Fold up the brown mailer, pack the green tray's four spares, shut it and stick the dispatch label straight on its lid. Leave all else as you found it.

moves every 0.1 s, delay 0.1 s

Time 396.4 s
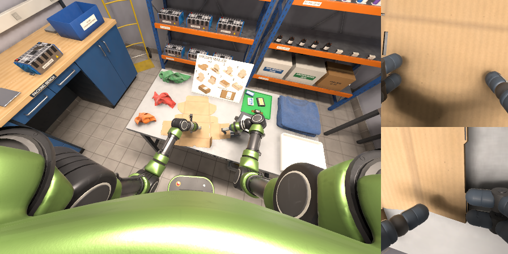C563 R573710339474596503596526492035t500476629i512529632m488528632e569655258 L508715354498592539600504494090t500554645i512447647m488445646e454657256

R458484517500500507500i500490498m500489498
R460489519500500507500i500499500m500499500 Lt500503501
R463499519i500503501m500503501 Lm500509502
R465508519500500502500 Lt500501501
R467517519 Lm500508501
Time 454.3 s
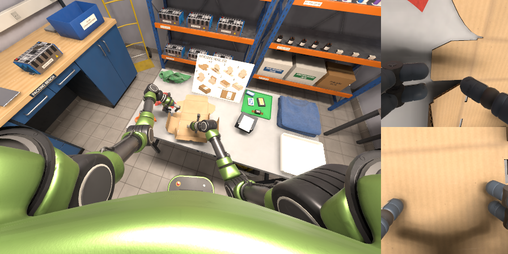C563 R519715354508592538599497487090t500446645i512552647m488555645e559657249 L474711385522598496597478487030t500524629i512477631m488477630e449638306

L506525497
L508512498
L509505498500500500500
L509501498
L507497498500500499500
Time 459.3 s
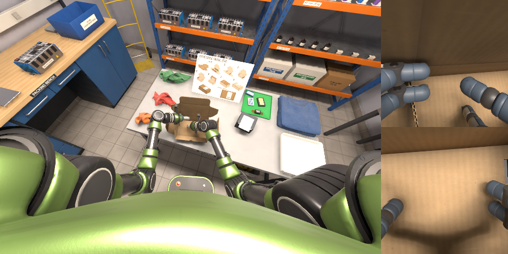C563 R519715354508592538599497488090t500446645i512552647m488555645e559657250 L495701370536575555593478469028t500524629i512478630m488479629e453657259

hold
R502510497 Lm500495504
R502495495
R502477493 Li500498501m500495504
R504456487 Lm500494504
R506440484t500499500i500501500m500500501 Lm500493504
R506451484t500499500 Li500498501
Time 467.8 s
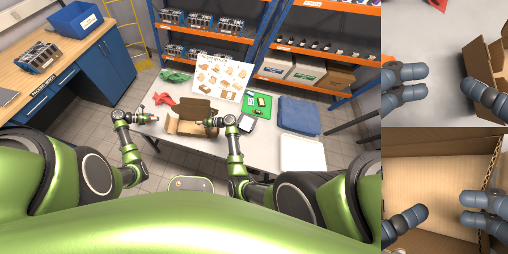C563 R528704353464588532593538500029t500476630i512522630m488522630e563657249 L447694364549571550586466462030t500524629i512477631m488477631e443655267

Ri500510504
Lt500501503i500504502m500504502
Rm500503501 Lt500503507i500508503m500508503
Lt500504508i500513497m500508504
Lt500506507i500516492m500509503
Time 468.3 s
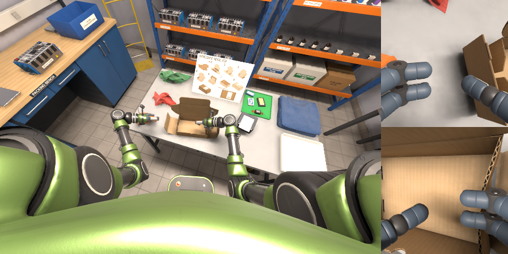C563 R528704353464588532593538500030t500476630i512523630m488522630e562657250 L447694365549571550586467462027t500526634i512481633m488481633e443655267

Lt500509507i500516491m500509503
Rm500503502 Lt500510506i500514490m500509502
Lt500511505i500513489m500509502
Lt500511504i500512488m500507502
Li500511488m500504503
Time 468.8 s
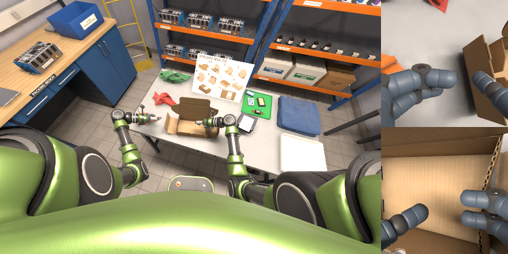C563 R528703353464588532593538500030t500476630i512523630m488523631e562657250 L447694365549571550586467462024t500539644i512503619m488493638e443655267

Li500510487m500500504
Ri500509505 Li500509488m500497504
Li500508490m500495505
Li500508492m500495505
Rm500502501 Lm500496504
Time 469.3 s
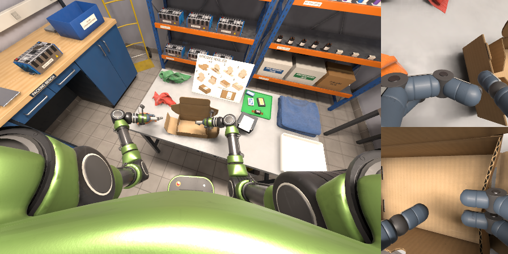C563 R528703354464588532593538500030t500476630i512523631m488524631e562657250 L447694365549571550586467462024t500546646i512517602m488492644e443655267

Ri500508504
Rm500501501 L501500500
L503512500500502498500
L507529499499504495500
L514538498499505493500
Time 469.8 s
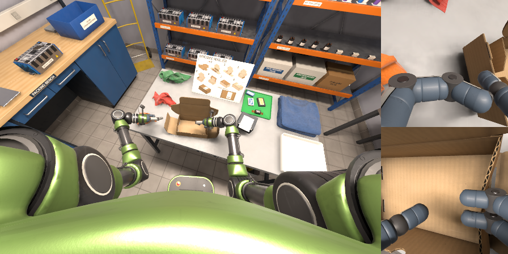C563 R528703354464588532593538500030t500476630i512523631m488523631e562657250 L447695365550571549586466462023t500546646i512522598m488489647e443655267

L522536497499505493500
L530526496499506493500
L536515496497507491500
L538507495497509489500
L538502495497510488500
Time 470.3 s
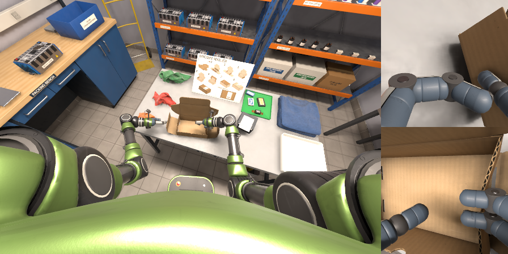C563 R528703353464588532593538500030t500476630i512523631m488523631e562657250 L457706363561566543578456456023t500545646i512522598m488489647e442654271

L537500495497509489500
L536497495497508490500
L533494496496505494500
L528491497495501499500
Ri500509503m500502500 L524490498495498504500
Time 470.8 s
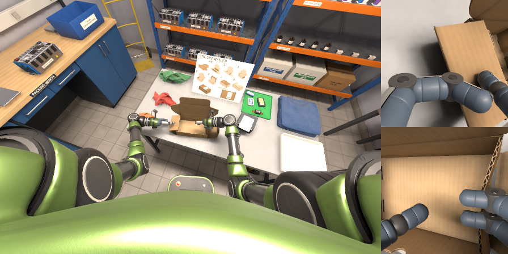C563 R528703353464588532593538500030t500476630i512523631m488523631e562657249 L470705361573559534567445451023t500545646i512522598m488489647e443653274

L522490498495496507500
L522492499494495509500
L523495499493493511500
L523499499494492514500m500501499
L524502498496490517500
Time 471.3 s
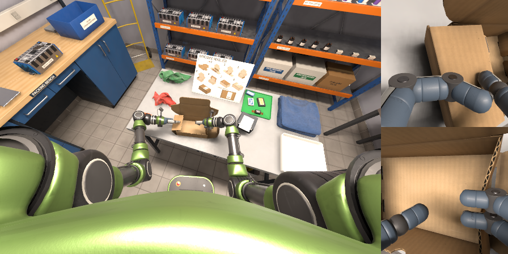C563 R528704353464588532593538500030t500476630i512523631m488523630e562657250 L478703361564569532576449459024t500546646i512522598m488488647e447655269

Rm500503502 L521506498499488521500t500499499m500502498
L516509498502486525500
L511509499503485528500m500502499
L508508499504484529500t500498500m500502500
L506504500504487523500t500498501m500501502
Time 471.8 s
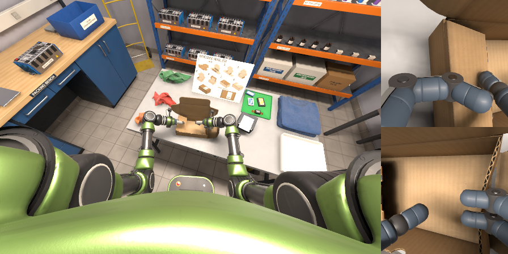C563 R527703354464588532593538500030t500476630i512523631m488523630e562657250 L484706361534585540593475474023t500545645i512522598m488489645e451657258

Lt500499502
Lt500500502m500501502
Lt500501500m500501499
Lt500502499i500499500m500501498
Ri500508504 Lt500502498m500501497
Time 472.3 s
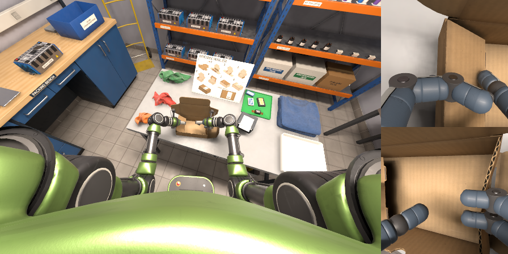C563 R527703354464588532593538500030t500476630i512523631m488523631e562657250 L485706361517588545598491482023t500545646i512522597m488488648e452657253

Li500499501m500502496
Rm500502502 Lt500499499m500503497
Lt500478500i500499502m500504498
Ri500507504 Li500499503m500504500
Li500500504m500505502
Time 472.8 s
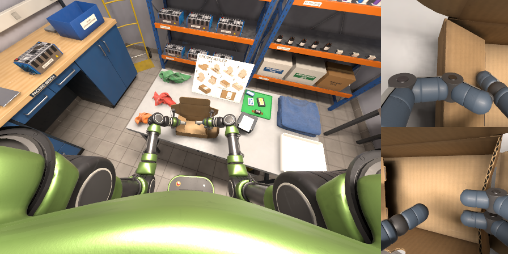C563 R527703354464588532593538500030t500476630i512523631m488523631e562657250 L485706361517588545598491482016t500538645i512521597m488488645e452657253

Lm500508501
Li500501503m500509501
Li500501501
Rm500502501 Li500500499m500508498
Ri500507503
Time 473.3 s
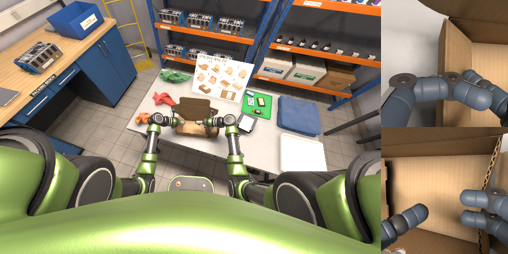C563 R528703354464588532593538500030t500476630i512523631m488523631e562657250 L484706361516588545598491482004t500527645i512523599m488489649e452657253

Li500499498m500499497
Li500498498m500494498
Li500498498m500491498
Ri500508503 Li500498499m500495498
Rm500503500 Li500499500m500501499
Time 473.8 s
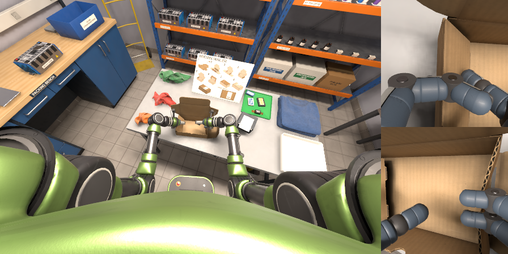C563 R527703354464588532593538500030t500476630i512522631m488523631e562657250 L485707361517588545598491482006t500526645i512521596m488484646e452657253

Li500501501m500505500
hold
L500502500500498504500i500501502m500504501
L502503500501495510500i500501502
L503505501502493514500i500501503m500505501
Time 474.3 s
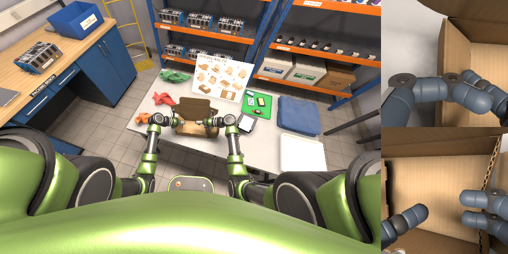C563 R527703354464588532593538500030t500476630i512522631m488523630e562657250 L485707361515588545598492483004t500526645i512522597m488487647e452657253

Rm500502502 L504508501502491516500i500501503m500506500
L505512501502492514500i500500504
L505516500501494511500m500505498
L505519500500496507500i500498505m500505497
Rm500502501 L504522499i500496506m500504496
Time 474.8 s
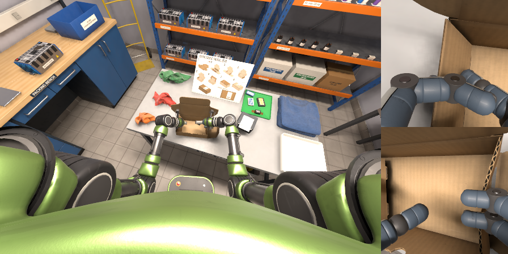C563 R528704354464588532593538500031t500476630i512524631m488523631e562657251 L485708362495587549599510492002t500525645i512524596m488488648e453657252

L503523499
L503523499t500497500i500498505m500502499
Ri500505503m500501501 L501518499i500498508m500504499
L499512499t500496500i500497511m500508499
Ri500504502 L497504499t500497499i500495512m500513497
